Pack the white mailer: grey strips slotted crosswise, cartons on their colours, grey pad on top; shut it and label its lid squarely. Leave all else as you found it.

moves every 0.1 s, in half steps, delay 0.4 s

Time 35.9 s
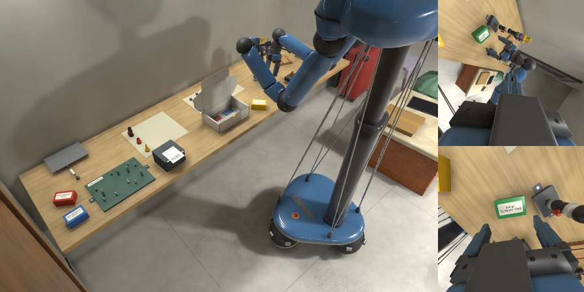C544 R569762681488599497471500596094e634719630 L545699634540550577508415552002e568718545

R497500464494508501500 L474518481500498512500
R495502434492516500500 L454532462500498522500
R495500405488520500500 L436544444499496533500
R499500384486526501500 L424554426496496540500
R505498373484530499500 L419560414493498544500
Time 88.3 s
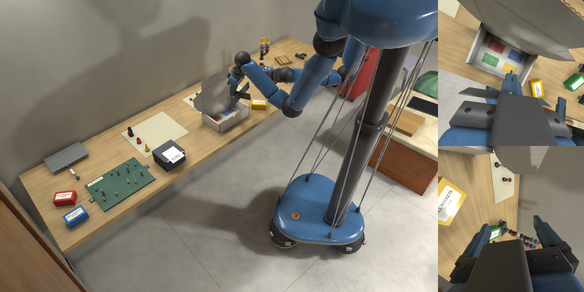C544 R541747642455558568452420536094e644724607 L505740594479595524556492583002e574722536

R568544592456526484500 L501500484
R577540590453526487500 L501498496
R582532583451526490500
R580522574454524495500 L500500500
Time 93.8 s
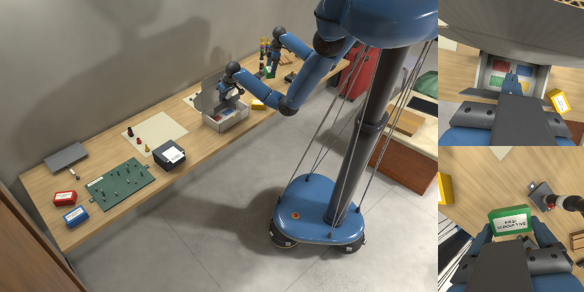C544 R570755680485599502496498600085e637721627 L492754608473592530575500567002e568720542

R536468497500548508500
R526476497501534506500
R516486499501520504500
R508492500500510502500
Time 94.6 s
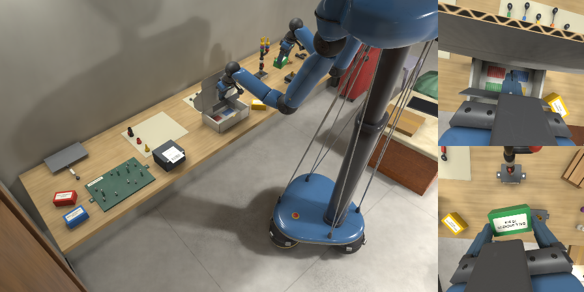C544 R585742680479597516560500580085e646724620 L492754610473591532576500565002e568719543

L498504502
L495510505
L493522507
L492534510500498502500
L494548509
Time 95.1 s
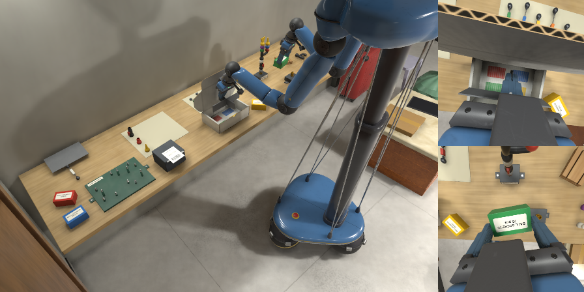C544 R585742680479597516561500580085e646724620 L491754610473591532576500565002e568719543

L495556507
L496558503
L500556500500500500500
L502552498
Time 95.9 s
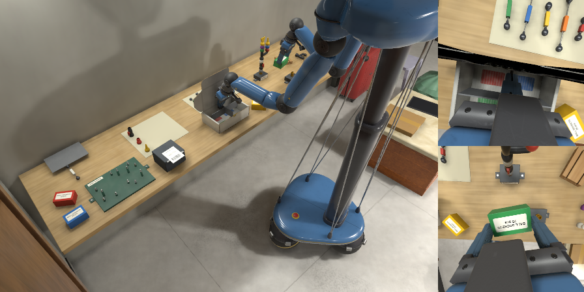C544 R585742680479597516561500580085e646724620 L489774613472591531575500566002e567719543

L500502500500500500518
L500500500
hold
hold
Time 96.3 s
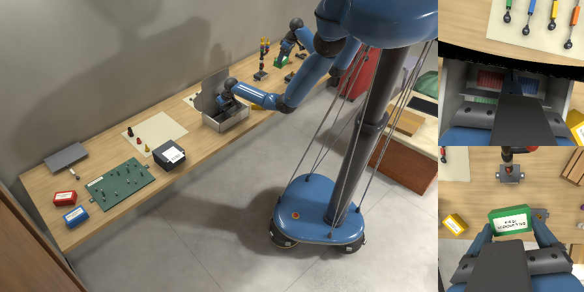C544 R585742680479597516561500580085e646724620 L489779613472591531575500566002e567719544

hold
hold
L503492495
L507484493
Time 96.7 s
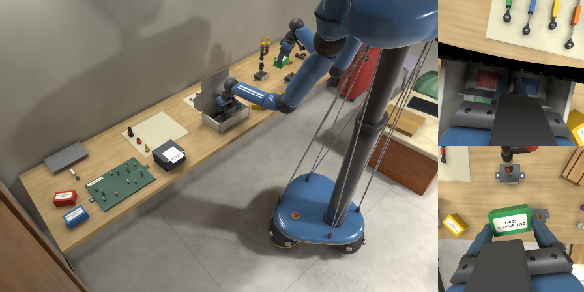C544 R585742680479597516561500580085e646724620 L489779613472591531575500566020e567719544

L510470488
L515454483
L520440480
L526430478498502500540
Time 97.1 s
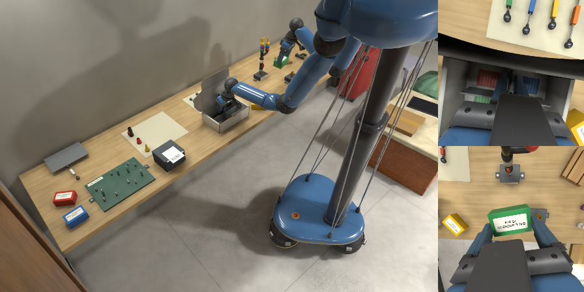C544 R585742680480597516561500580085e646724620 L490778612472591531575500566020e568719543

L542438487496512499540
L560454504491522496540
L580478523485536495540
L598496539482548493540
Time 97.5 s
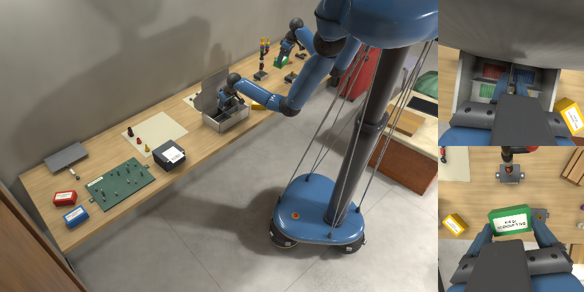C544 R585742680479597516561500580085e646724620 L494765608472591531576501565020e572721539

L609508543480554494540
L612512539480558494533
L610514531480558492500
L605512524482554491500
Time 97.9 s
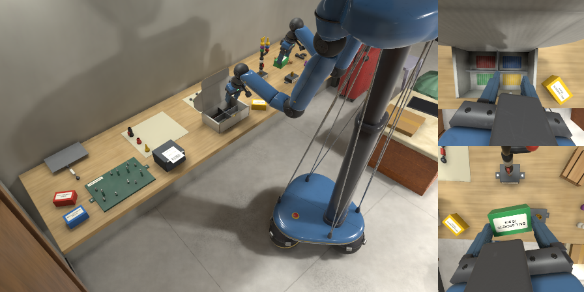C544 R585742680480597516561500580085e646724620 L511759612483594528590503544061e576722540

L587508517485546495500
L566504511489534496500
L538502505493520497500
L516502501497510496500
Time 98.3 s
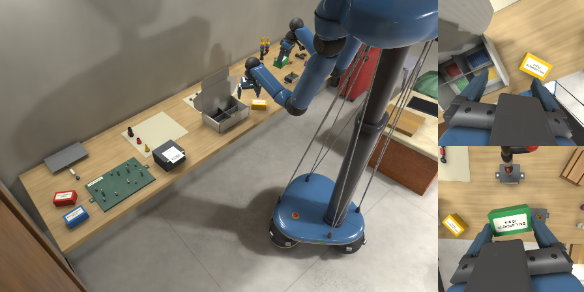C544 R585742680480597516561500580085e646724620 L535762619497598518600502502094e579722543

L506500501
hold
hold
hold
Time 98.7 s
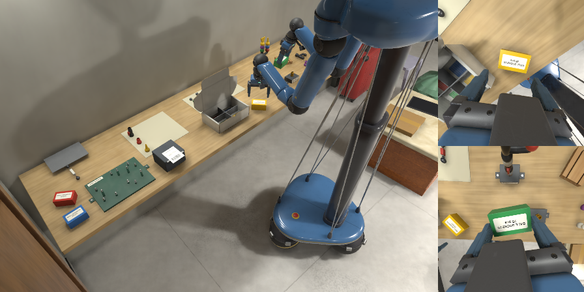C544 R585742680479597516561500580085e646724620 L545763620502599512599500484094e581722545

hold
L500508500
L500518502
L503530505
L504538509500498502500
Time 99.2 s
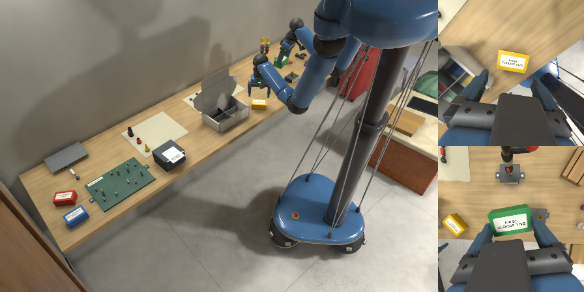C544 R585742680479597516561500580085e646724620 L545763621502599512599500484094e581722545

L504544509
L504542507
L501536506
L501528504
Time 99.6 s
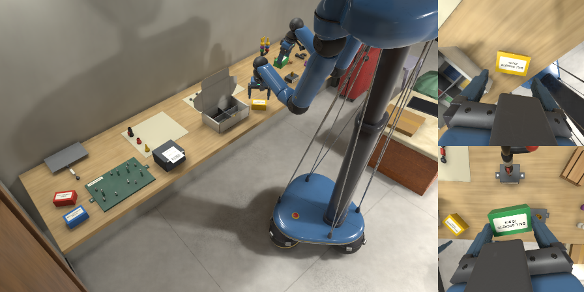C544 R585742680480597516561500580085e646724620 L545769622502599512599500485094e581722545

L501520504
L500512502
L500506500
hold
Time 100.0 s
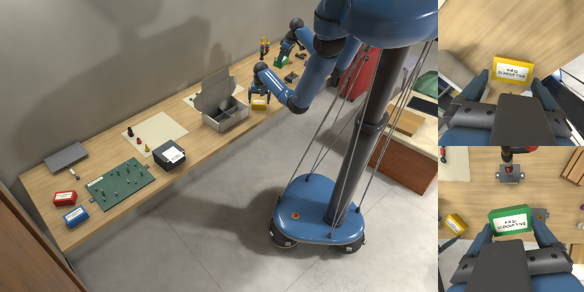C544 R585742680479597516561500580085e646724620 L546777623502599512599500485094e581722545

hold
L500498500500500500497
hold
hold
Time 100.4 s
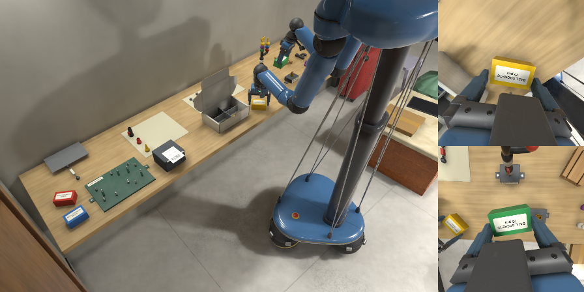C544 R585742680479597516561500580085e646724620 L546779624501599512599500485094e581721545

hold
L502500500500500500497
hold
L500500500500500500497
hold
L500498498502500500497
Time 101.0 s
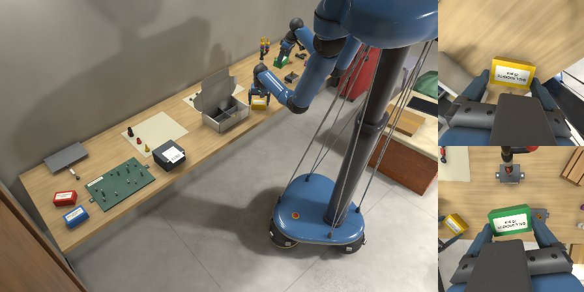C544 R585742680479597516561500580085e646724620 L546779624502599512599500485088e581721545

hold
L500500500500500500500
hold
hold
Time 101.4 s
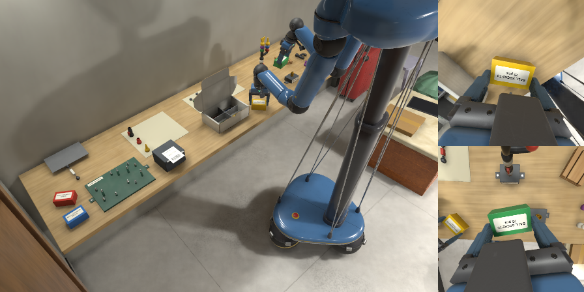C544 R585742680479597516561500580085e646724620 L546779624502599512599500485085e581722545

hold
hold
hold
L500488500
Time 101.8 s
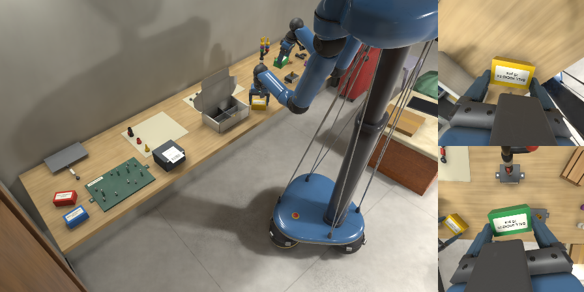C544 R585742680479597516561500580085e646724620 L546779624502599512599500485085e581721545

L500476500
L500460500
L502444498
L505430495500494500500
L504426491500486500500
L492436481500474500500
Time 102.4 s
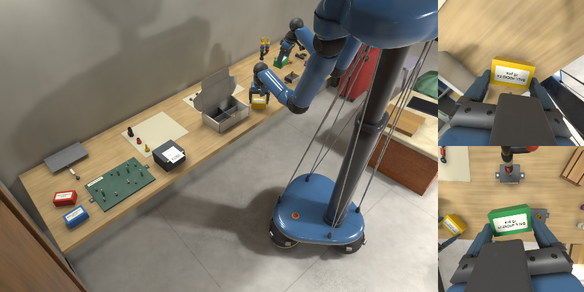C544 R585742680480597516561500580085e646724620 L546774624502599512599500485085e581721545

L474452471500462500500
L445472462500450498500
L421488455500442498500
L408498447498440500500
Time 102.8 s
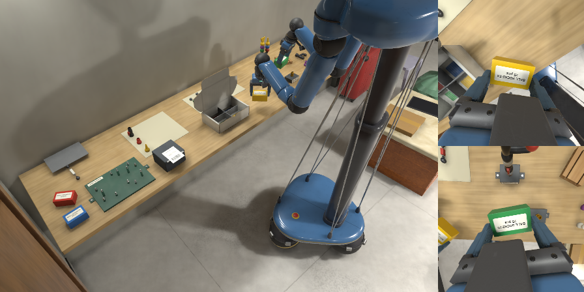C544 R585742680479597516561500580085e646724620 L546759621500599513600501496085e581721545

L407504443498442500500
L420504449500448500500
L438502457500458502500
R502498500 L461500471500474502500
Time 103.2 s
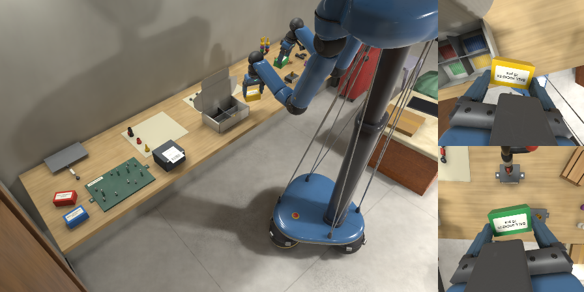C544 R585742680479597516561500580085e646724620 L530755612496599511593500537085e577721543

L481500486500488502500
L493500495
L500500498498498500500
L500498500
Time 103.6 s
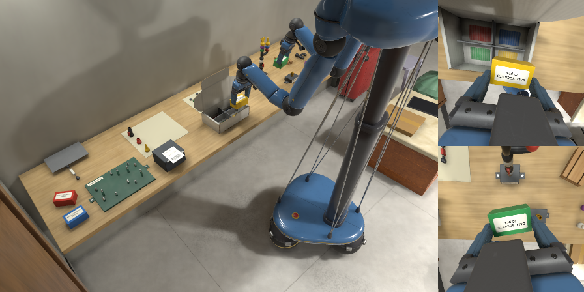C544 R585742680480597516561500580085e646724620 L516756602492599510577500564085e574721542

hold
hold
hold
L500504502
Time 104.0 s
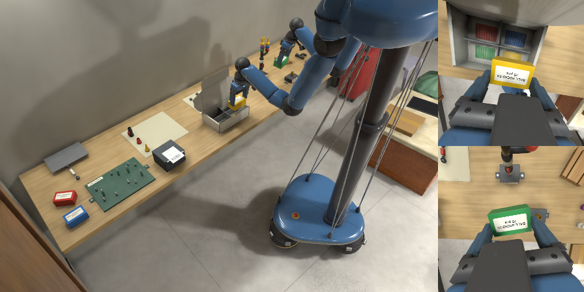C544 R585742680479597516561500580085e646724620 L515756602492599509575500566085e573721542

L499512504
L495524507502502500500
L494534509
L495544507
L497548505
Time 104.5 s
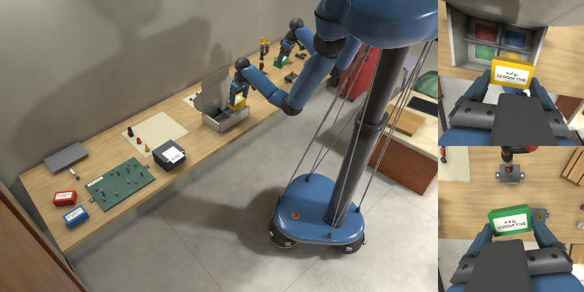C544 R585742680479597516561500580085e646724620 L515758602492599509575500566085e573721542

L500546502
L500540500500500500500
L500530500
L500520500
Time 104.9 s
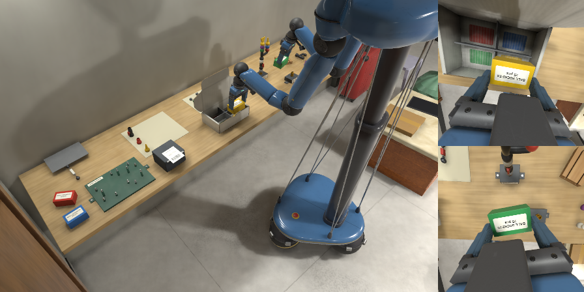C544 R585742680480597516561500580085e646724620 L513767604492599509576500565085e573721542

L502512498
L502506498500500500505
hold
L500498500
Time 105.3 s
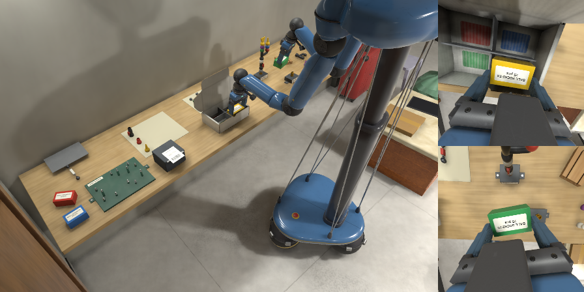C544 R585742680479597516561500580085e646724620 L513774604492599509576500565085e574721542

hold
hold
hold
R490502490500494500500 L500492500
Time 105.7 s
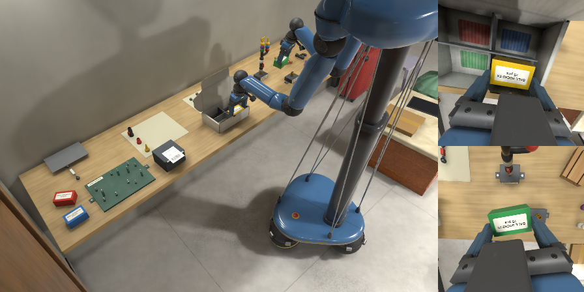C544 R585742680479597516561500580085e646724620 L513775604493599509576500565090e574721541

R474506475500488498500 L502480498
R456512454500480498500 L503462495
R438516435499472496500 L505446493500500500504
R428518417499466496500 L503434485500496500500
R429520410497462496500 L499432476500490500500
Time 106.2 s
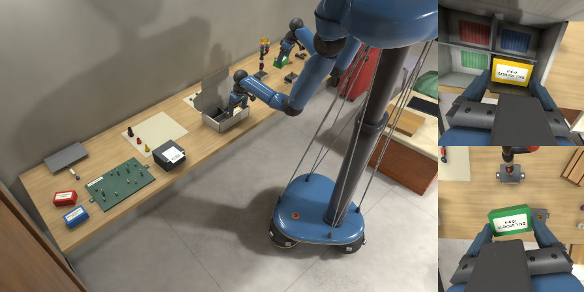C544 R583742678479597515558500581085e645724620 L513774604493599509576500565090e574721541

R443516420497468496500 L483446465500478498500
R459512439500476498500 L462464455499466496500
R476506464500486498500 L442482446499452496500
R489502484500494500500 L428496437500444498500
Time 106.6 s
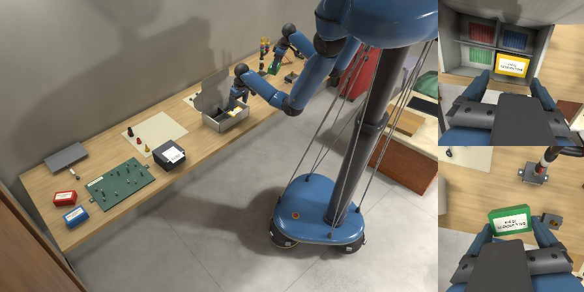C544 R569746663479597510538499592085e642723618 L514761601492599509574500567090e574721541

L425502430498440498500
R500500498498498500500 L426504425498438498500
R502498500 L430502418500438498500
R502498500500500500500 L435502413500438498500
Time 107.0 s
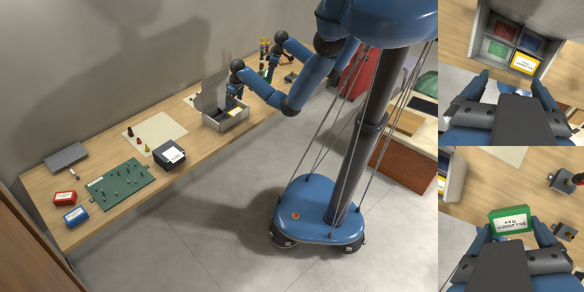C544 R561749652481598507524498597085e639723617 L504755591492599507551498586094e569720540

L439502410498438498500
L443502408498440498500
L448500402500440500500
L453502399500438500500
